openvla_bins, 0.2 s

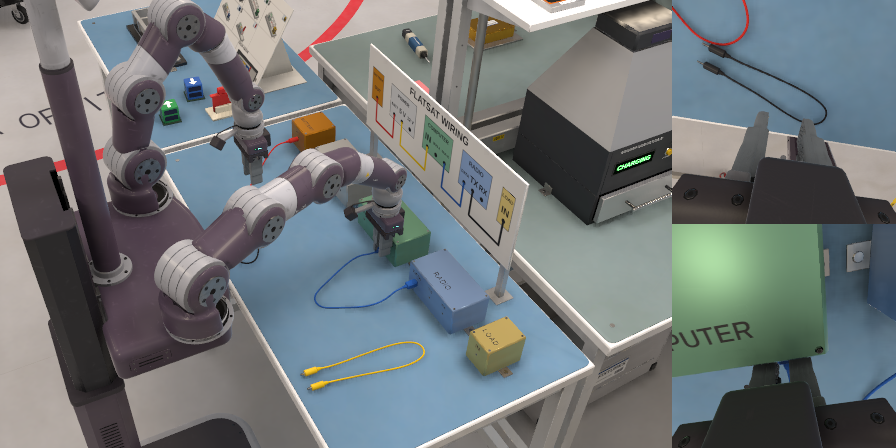R 111 58 1885, -3 75 66, 47 60 -65, 15. L -201 -121 1876, -1 74 67, 47 59 -65, 32. Base. Camera 1349, 1 -74 -67

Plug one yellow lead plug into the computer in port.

127 129 127 128 128 128 0 128 128 128 128 128 128 86 128 128 128
